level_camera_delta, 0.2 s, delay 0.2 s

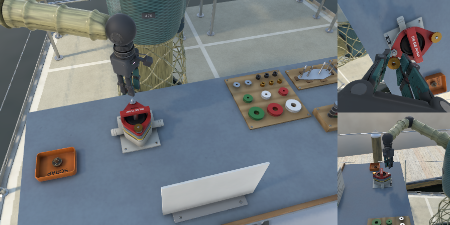R -137 699 667, 0 100 0, -43 0 -90, 25. Base. Camera 879, 0 78 62, 100 0 0

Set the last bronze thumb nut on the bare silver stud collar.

R500503500500500500476 B500500500
